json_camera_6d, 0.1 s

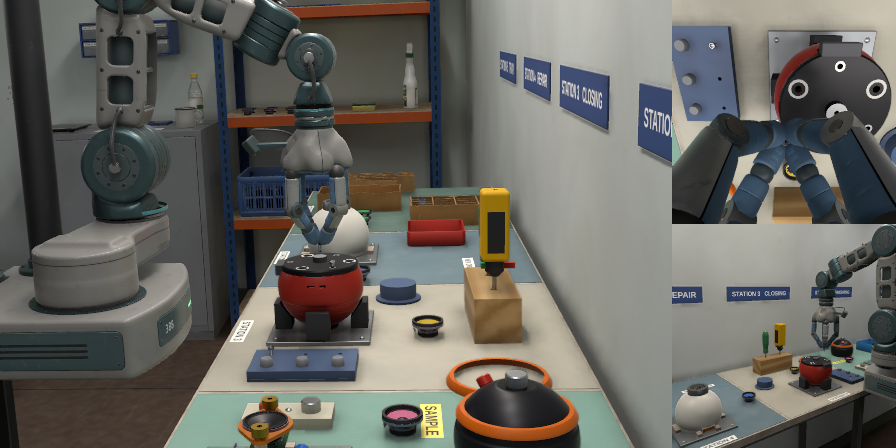R -25 12 1399, 4 98 20, 76 -16 64, 4, tips 0 -10 158, 12 0 158, 0 13 158, -11 0 158. Base. Camera 467, -4 -98 -20
{"arm": {"position": [-0.025, 0.012, 1.399], "rotation": [-0.653, -0.123, 0.747, 0.756, -0.157, 0.635], "gripper": 0.004, "thumb": [0.000, -0.010, 0.158], "index": [0.012, 0.000, 0.158], "middle": [0.000, 0.013, 0.158], "ring": [-0.011, 0.000, 0.158]}, "base": [0.000, 0.000, 0.000]}

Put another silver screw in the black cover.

{"arm": {"position": [-0.013, 0.002, 1.446], "rotation": [-0.654, -0.129, 0.745, 0.755, -0.161, 0.636], "gripper": 0.000, "thumb": [0.000, -0.003, 0.154], "index": [0.002, 0.002, 0.153], "middle": [0.000, 0.001, 0.152], "ring": [-0.003, 0.002, 0.154]}, "base": [0.000, 0.000, 0.000]}
